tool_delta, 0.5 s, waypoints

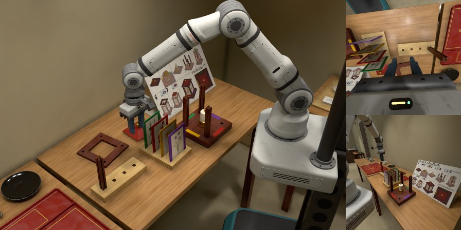R -129 938 1141, 1 100 1, -65 1 -76, 36. Base. Camera 1193, 0 61 79, 100 0 0

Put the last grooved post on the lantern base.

R462656528499500500500 B500500500
